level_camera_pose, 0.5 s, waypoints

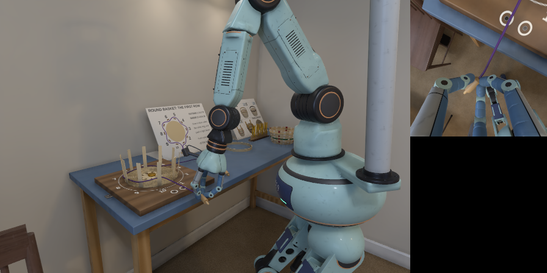R -8 344 657, -26 97 -1, 71 20 68, 7, tips 0 -17 146, 7 6 143, -4 8 142. Base. Camera 1198, 0 23 97, 100 0 0
R498586414474597499571520568007t500500500i500500500m500500500 B500500500

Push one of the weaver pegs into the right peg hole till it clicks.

R503591405446579529560512579019t500527483i476483478m522482479
